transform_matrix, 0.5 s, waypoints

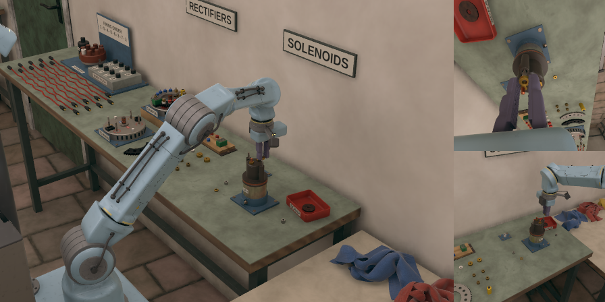R 647 50 187, -1 -1 -100, -99 10 1, 13. Camera -399 -1164 1080, 53 70 -48, 79 -61 -1
matrix: -0.104 -0.994 -0.009 0.647 -0.995 0.104 -0.006 0.050 0.007 0.009 -1.000 0.187; gripper: 0.013

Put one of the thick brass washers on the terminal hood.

matrix: -0.044 -0.999 -0.004 0.650 -0.999 0.044 0.000 0.057 0.000 0.004 -1.000 0.184; gripper: 0.008
